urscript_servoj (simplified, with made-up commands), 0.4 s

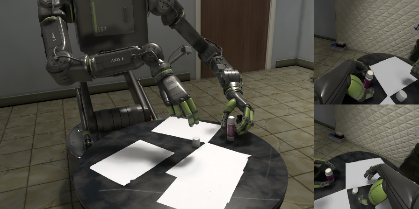R joints 56 2 -71 81 22 -73 81, 533 127 504, 2 31 -95, 100 -5 1, 50, tips 15 14 124, 24 79 126, 6 80 125, -10 40 66, -21 39 59. L joints 6 43 -18 94 45 -25 54, 539 273 444, 38 -65 -66, -90 -43 -9, 42, tips 15 -19 124, 23 -76 125, 6 -76 125, -10 -41 65, -21 -39 58. Torso joints 62. Camera 1306 -210 869, -89 28 -35, 31 95 -5
right: servoj([0.9836, 0.0362, -1.2348, 1.4087, 0.3812, -1.2693, 1.4095])
right: rq_move(121)
right: set_thumb([0.015, 0.014, 0.124])
right: set_index([0.024, 0.079, 0.126])
right: set_middle([0.006, 0.080, 0.125])
right: set_ring([-0.010, 0.040, 0.066])
right: set_little([-0.021, 0.039, 0.059])
left: servoj([0.1058, 0.7428, -0.3126, 1.6384, 0.7889, -0.4379, 0.9477])
left: rq_move(144)
left: set_thumb([0.015, -0.019, 0.124])
left: set_index([0.023, -0.076, 0.125])
left: set_middle([0.006, -0.076, 0.125])
left: set_ring([-0.010, -0.041, 0.065])
left: set_little([-0.021, -0.039, 0.058])
set_torso([0.062])

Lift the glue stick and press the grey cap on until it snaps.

right: servoj([0.9842, 0.0366, -1.2342, 1.4096, 0.3820, -1.2703, 1.4092])
right: rq_move(120)
right: set_ring([-0.010, 0.040, 0.065])
left: servoj([0.2425, 0.9193, -0.6438, 1.5317, 1.3234, -0.1250, 0.7791])
left: rq_move(155)
left: set_thumb([0.015, -0.020, 0.124])
left: set_index([0.024, -0.073, 0.125])
left: set_middle([0.006, -0.073, 0.125])
left: set_ring([-0.010, -0.040, 0.067])
left: set_little([-0.021, -0.039, 0.060])
